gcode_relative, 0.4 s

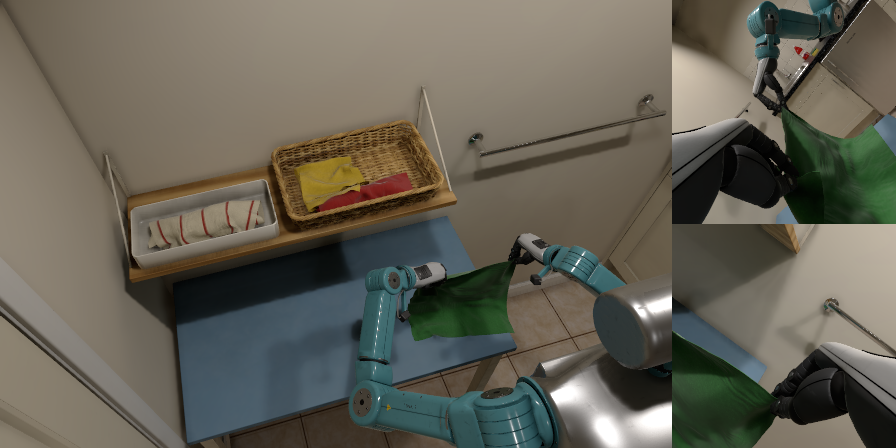R 485 -85 225, 20 14 -97, 98 -2 20, 0, tips 15 46 124, 22 51 126, 5 47 125. L 489 145 210, 23 -32 -92, -10 93 -35, 0, tips 15 -45 122, 22 -54 125, 3 -51 123. Base. Camera -132 550 1386, 60 -14 -79, -27 -96 -3

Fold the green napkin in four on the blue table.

T1 G91 G1 X-13.8 Y-2.2 Z17.1 A0.1 B0.9 C0.0 S0.0
T2 G91 G1 X-13.2 Y-2.0 Z15.4 A0.1 B1.0 C0.1 S0.0
